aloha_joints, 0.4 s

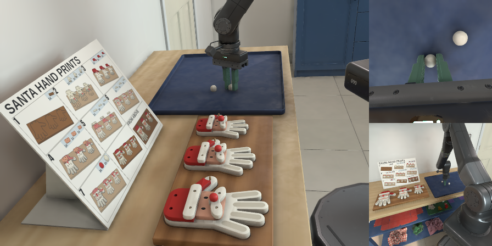R joints 26 55 88 0 37 -61, 484 -277 19, 0 0 -100, 58 -82 0, 20. Torso joints 455. Base. Camera 837 841 497, -14 -88 -46, -97 21 -10
[0.451, 0.965, 1.532, 0.005, 0.645, -1.069, 0.18, 0.455, 0.000, 0.000, 0.000]

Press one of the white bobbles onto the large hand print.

[0.396, 0.924, 1.547, 0.004, 0.671, -1.013, 0.12, 0.455, 0.000, 0.000, 0.000]
